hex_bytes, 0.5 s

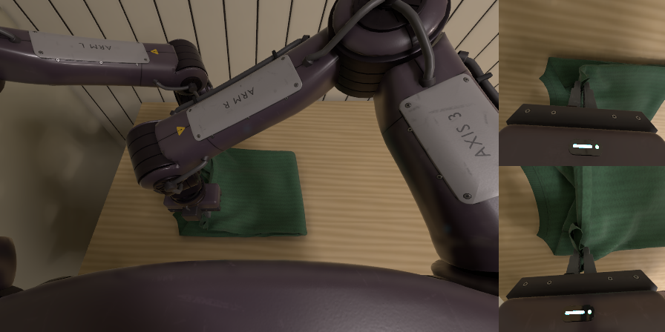R -114 516 179, 5 100 0, 100 -5 0, 6. L -113 517 379, 5 100 -1, 100 -5 0, 5. Base. Head 0 58. Camera 602, 0 85 53, 100 0 0

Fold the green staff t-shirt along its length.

8026D69277DB813801EFF80469A96E7D680B800FFF800800800800800
